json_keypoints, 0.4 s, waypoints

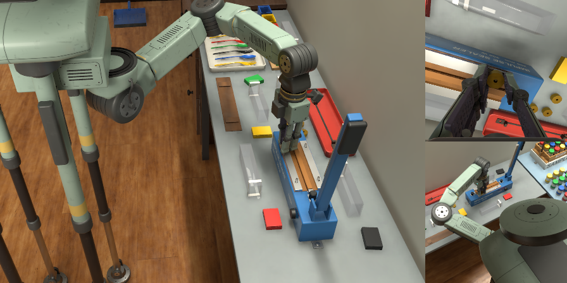R 657 -101 101, 0 0 -100, -30 95 0, 23. Base. Camera 353 -1019 921, 9 75 -66, 99 -11 1
{"arm": {"points": [657.5, -101.2, 221.1, 663.9, -121.4, 101.0, 651.0, -80.6, 101.1]}, "base": [0.0, 0.0, 0.000]}

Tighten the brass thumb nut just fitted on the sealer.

{"arm": {"points": [657.6, -101.2, 221.0, 647.2, -114.4, 101.0, 668.4, -87.7, 101.0]}, "base": [0.0, 0.1, 0.000]}
